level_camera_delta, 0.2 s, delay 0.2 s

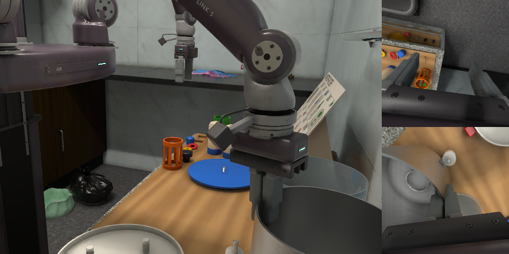R 117 244 431, 5 100 -2, -72 5 69, 7. L -20 159 1266, 0 100 0, 30 0 95, 94. Base. Camera 375, 1 27 96, 100 -4 0

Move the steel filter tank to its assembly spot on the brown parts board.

R497493496497500497493 L500500500 B500500500
